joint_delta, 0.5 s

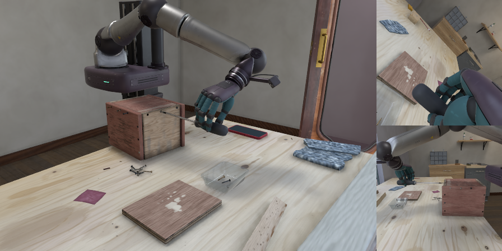R joints -79 73 36 49 97 -98 -65, 191 611 156, 27 -18 -95, 96 -5 29, 23, tips 16 27 124, 22 64 126, 4 65 125, -12 61 121, -28 61 109. Torso joints 742. Camera 825 1052 422, -73 -60 -32, -64 77 0

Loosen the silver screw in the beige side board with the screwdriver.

R417566415442420420519485t500535486i499480493m500490496r501494498l500501500
